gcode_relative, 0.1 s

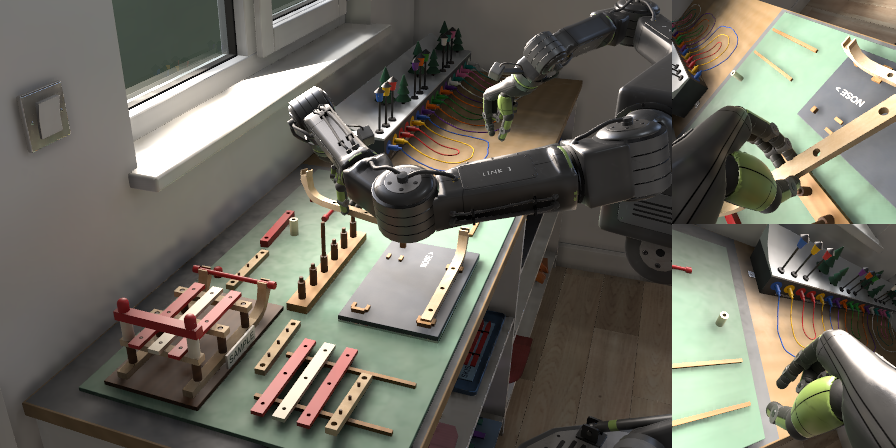R 442 -187 185, 0 0 -100, 91 -41 0, 7, tips 15 31 124, 15 62 125, 6 44 74, -10 40 66, -22 39 60. L 532 224 146, -1 12 -99, 0 99 12, 13, tips 14 -34 124, 23 -61 125, 6 -61 125, -10 -43 56, -22 -42 51. Base. Camera -234 1235 763, 55 -70 -46, -79 -61 -2

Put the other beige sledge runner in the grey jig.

T1 G91 G1 X0.0 Y0.0 Z0.0 A0.0 B0.0 C0.0 S7.3
T2 G91 G1 X-3.8 Y-1.1 Z-2.2 A0.2 B0.1 C-3.8 S0.1
